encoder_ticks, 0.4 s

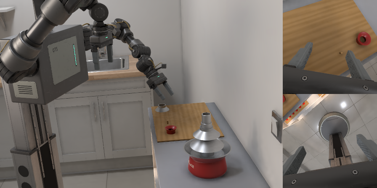R joints 131 2 -83 119 -74 39 -144, 317 4 431, 0 0 -100, 0 -100 0, 110. L joints 87 90 -118 127 -21 -26 -88, 434 442 144, 62 -17 -76, -26 -97 0, 72. Torso joints 875. Base. Camera 1035 -1312 791, -37 87 -32, 93 37 -7
3534,2072,1107,3406,1206,2489,406,110,3035,3068,701,3498,1808,1755,1041,72,875,0,0,2048

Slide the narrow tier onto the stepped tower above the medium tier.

3534,2071,1107,3406,1206,2489,406,110,3062,3205,624,3421,1864,1885,913,72,875,0,0,2048
